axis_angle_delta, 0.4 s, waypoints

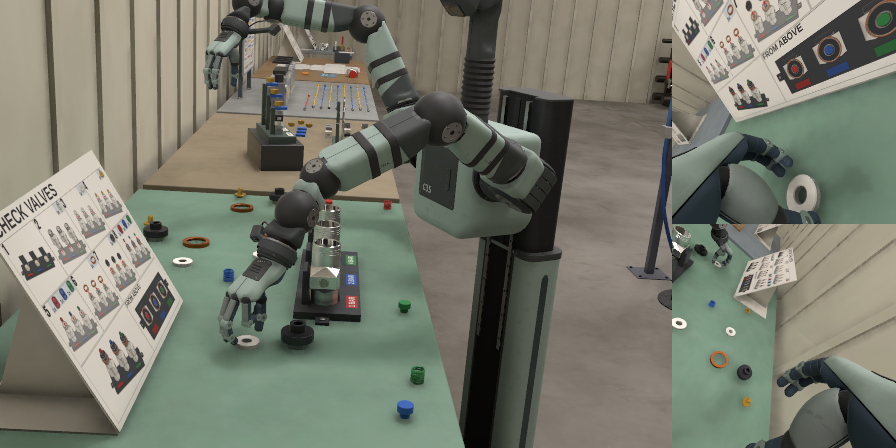R 503 -350 318, 0 -1 -100, 83 56 0, 60, tips 13 3 105, 20 76 106, 5 75 106, -8 34 55. L 667 328 24, 0 0 -100, -90 -44 0, 47, tips 13 -9 105, 20 -69 105, 5 -69 105, -8 -34 56. Base. Camera 1030 1402 547, -41 -86 -29, -91 41 5

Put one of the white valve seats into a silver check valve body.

right position: 0.0 -0.1 0.0; rotation: 0.86 -0.36 0.38 0.2; gripper: 6.1; thumb: 0.0 0.0 0.0; index: 0.0 0.0 0.0; middle: 0.0 0.0 0.0; ring: 0.0 0.0 -0.1
left position: 0.0 0.1 -1.4; rotation: -0.26 0.46 0.85 0.7; gripper: 4.7; thumb: 0.0 -0.1 0.0; index: 0.0 0.0 0.0; middle: 0.0 0.0 0.0; ring: 0.0 -0.1 -0.1
base: 0.0 0.0 0.0
